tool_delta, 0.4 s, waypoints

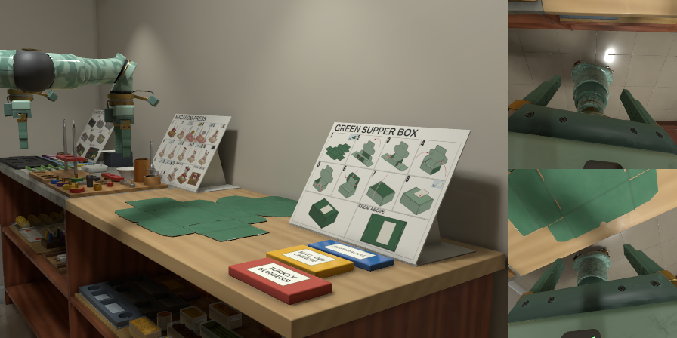R -347 137 1385, 0 100 1, 39 1 -92, 110. L -651 125 1481, 0 100 0, 40 0 -91, 110. Base. Camera 327, 0 13 99, 100 0 0

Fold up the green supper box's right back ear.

L500500500 B505493503
